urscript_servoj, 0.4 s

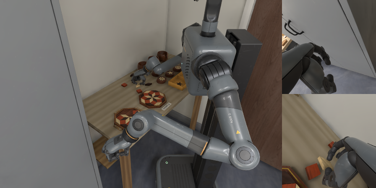R joints -34 52 -16 129 -3 -57 69, 374 -354 54, 1 -1 -100, 92 -40 1, 8, tips 17 28 108, 25 62 110, 6 45 64, -13 42 57. L joints -21 53 0 135 26 -70 42, 446 363 172, 0 1 -100, -98 -18 -1, 13, tips 17 -26 108, 26 -67 109, 6 -44 74, -13 -40 67. Torso joints 752. Base. Camera 331 872 868, 2 -80 -59, -100 -1 -1
servoj([-0.5868, 0.9134, -0.2838, 2.2557, -0.0585, -1.0027, 1.1992]) # right
rq_move(232) # right
set_thumb([0.017, 0.028, 0.108]) # right
set_index([0.025, 0.062, 0.110]) # right
set_middle([0.006, 0.045, 0.064]) # right
set_ring([-0.013, 0.042, 0.057]) # right
servoj([-0.3653, 0.9325, 0.0044, 2.3584, 0.4581, -1.2230, 0.7300]) # left
rq_move(221) # left
set_thumb([0.017, -0.026, 0.108]) # left
set_index([0.026, -0.067, 0.109]) # left
set_middle([0.006, -0.044, 0.074]) # left
set_ring([-0.013, -0.040, 0.067]) # left
set_torso([0.752])
set_base([0.000, 0.000, 0.0000])

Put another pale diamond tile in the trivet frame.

servoj([-0.3836, 0.8129, -0.5478, 2.2699, -0.1824, -1.1568, 1.1785]) # right
rq_move(255) # right
set_thumb([0.018, 0.035, 0.105]) # right
set_index([0.025, 0.054, 0.106]) # right
set_ring([-0.013, 0.041, 0.057]) # right
servoj([-0.3657, 0.9319, 0.0039, 2.3570, 0.4578, -1.2213, 0.7293]) # left
set_index([0.025, -0.067, 0.109]) # left
set_middle([0.006, -0.044, 0.075]) # left
set_base([0.000, 0.000, -0.0002])
